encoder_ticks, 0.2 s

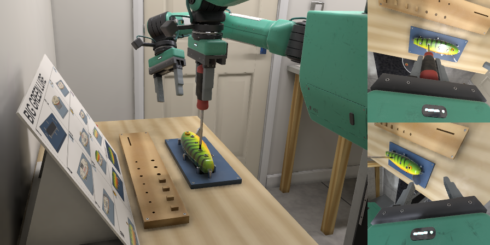R joints 102 66 -97 116 -64 68 -164, 514 -239 111, 0 50 -86, 50 -75 -44, 70. L joints 123 17 -107 105 119 -76 83, 490 -15 177, 0 0 -100, 6 -100 0, 29. Torso joints 570. Base. Camera 747 725 387, -26 -90 -34, -96 27 3
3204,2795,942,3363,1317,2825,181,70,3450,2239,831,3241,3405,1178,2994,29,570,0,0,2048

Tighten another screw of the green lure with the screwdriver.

3204,2795,942,3363,1317,2825,180,70,3404,2250,880,3243,3366,1138,2676,19,570,0,0,2048
